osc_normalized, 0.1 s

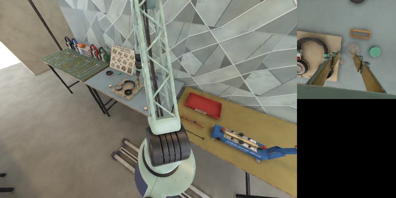R 505 -515 75, 2 1 -100, -100 1 -2, 60. Base. Camera 20 143 792, 34 -57 -75, -86 -52 0

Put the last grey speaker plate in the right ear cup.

[-0.055, -0.030, -0.026, 0.000, 0.000, 0.000, 0.32, 0.000, 0.000, 0.000]
